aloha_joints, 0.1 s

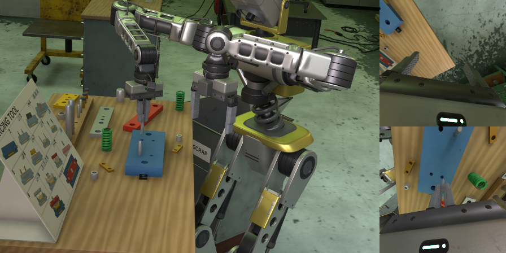R joints 107 59 -112 131 -89 79 -6, 328 -208 110, 1 0 -100, 97 -24 1, 9. L joints 115 43 -97 96 -71 98 -127, 446 195 265, 0 0 -100, 0 100 0, 110. Torso joints 378. Base. Camera 1494 1148 833, -66 -65 -38, -72 69 7
[2.000, 0.751, -1.690, 1.674, -1.240, 1.713, -2.211, 1.00, 1.866, 1.028, -1.956, 2.292, -1.549, 1.375, -0.100, 0.08, 0.378, 0.000, 0.000, 0.000]

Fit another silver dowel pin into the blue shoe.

[2.000, 0.752, -1.689, 1.675, -1.240, 1.713, -2.211, 1.00, 1.833, 1.019, -1.971, 2.293, -1.588, 1.348, -0.083, 0.00, 0.378, 0.000, 0.000, 0.000]
